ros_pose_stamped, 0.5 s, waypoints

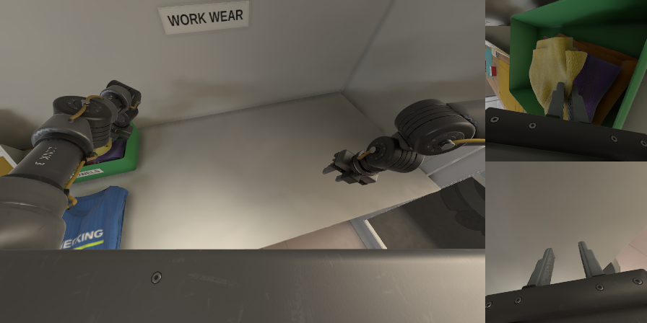R 396 -312 180, 29 11 -95, -47 -85 -24, 41. L 624 609 111, -5 72 -69, 14 -68 -72, 9. Base. Head 0 56. Camera 121 0 669, 56 0 -83, 0 -100 0
right_pose: {position: {x: 0.3965, y: -0.3120, z: 0.1802}, orientation: {x: -0.954, y: 0.256, z: -0.127, w: 0.092}}
right_gripper: {position: 0.0406}
left_pose: {position: {x: 0.6238, y: 0.6092, z: 0.1111}, orientation: {x: -0.916, y: -0.074, z: -0.007, w: 0.394}}
left_gripper: {position: 0.0085}
base: {forward: 0.0000, left: 0.0000, turn_left: 0.000}
head: {pan: -0.001, tilt: 0.977}

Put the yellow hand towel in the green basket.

right_pose: {position: {x: 0.3964, y: -0.3121, z: 0.1802}, orientation: {x: -0.954, y: 0.256, z: -0.127, w: 0.093}}
left_pose: {position: {x: 0.6232, y: 0.6092, z: 0.1117}, orientation: {x: -0.916, y: -0.074, z: -0.007, w: 0.394}}
left_gripper: {position: 0.0235}
